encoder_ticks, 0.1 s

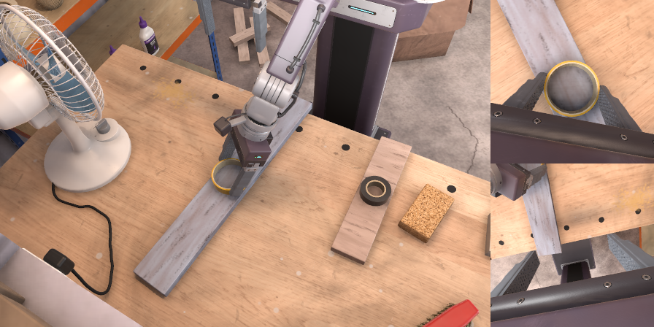R joints -16 17 103 0 60 16, 396 -92 247, 0 0 -100, 0 -100 0, 110. L joints -16 62 76 31 22 -54, 585 -16 41, 30 -29 -91, -69 -72 0, 80. Torso joints 753. Camera 960 320 840, -43 -34 -84, -50 86 -9
1867,2236,3223,2048,2733,2229,110,1866,2757,2909,2397,2304,1432,80,753

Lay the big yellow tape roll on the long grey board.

1867,2236,3223,2048,2733,2229,110,1866,2756,2909,2395,2305,1434,110,753
